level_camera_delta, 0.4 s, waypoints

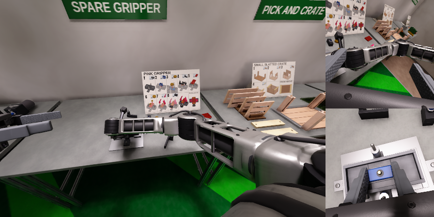R -206 472 420, -8 77 64, 99 0 11, 39. L -274 184 192, 81 20 55, 59 -37 -72, 110. Base. Camera 525, 0 61 79, 100 0 0

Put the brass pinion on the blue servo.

R500502500500500500515 L500500500
